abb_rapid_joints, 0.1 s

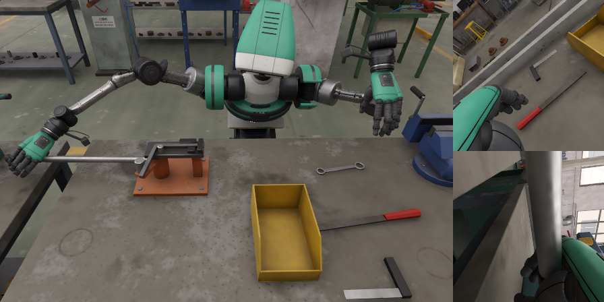R joints -13 131 -37 54 -113 -20 -134, 563 -829 47, 24 -70 -67, 97 10 24, 22, tips 15 28 125, 21 65 125, 4 65 125, -12 66 122, -27 68 109. L joints 119 45 -41 91 68 -116 32, 566 264 241, 1 0 -100, -100 0 -1, 96, tips 15 12 123, 21 -106 124, 4 -106 125, -13 -107 122, -28 -104 102. Torso joints 76. Camera 1270 -166 707, -77 1 -64, 1 100 0
T_ROB_R: MoveAbsJ [-13.0,131.2,-36.5,53.5,-113.1,-20.1,-134.2], vmax, fine, tool0;
T_ROB_R: g_MoveTo 21.9;
T_ROB_R: Set_thumb [15.1,28.1,124.9];
T_ROB_R: Set_index [21.4,65.1,125.1];
T_ROB_R: Set_middle [4.2,65.0,125.3];
T_ROB_R: Set_ring [-12.5,65.8,121.8];
T_ROB_R: Set_little [-27.4,67.7,109.2];
T_ROB_L: MoveAbsJ [119.3,44.9,-40.8,91.1,67.6,-115.8,32.1], vmax, fine, tool0;
T_ROB_L: g_MoveTo 96.0;
T_ROB_L: Set_thumb [15.1,12.0,123.1];
T_ROB_L: Set_index [21.1,-105.7,124.2];
T_ROB_L: Set_middle [4.0,-106.2,125.3];
T_ROB_L: Set_ring [-12.5,-106.9,121.5];
T_ROB_L: Set_little [-28.1,-104.4,102.2];
Set_torso [76.4];

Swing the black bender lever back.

T_ROB_R: MoveAbsJ [-18.8,135.4,-37.8,52.2,-113.2,-18.4,-126.3], vmax, fine, tool0;
T_ROB_R: g_MoveTo 6.8;
T_ROB_R: Set_thumb [16.9,37.1,123.8];
T_ROB_R: Set_index [21.4,64.3,125.1];
T_ROB_R: Set_middle [4.2,65.1,125.3];
T_ROB_R: Set_ring [-12.4,65.9,121.7];
T_ROB_R: Set_little [-27.0,67.0,109.2];
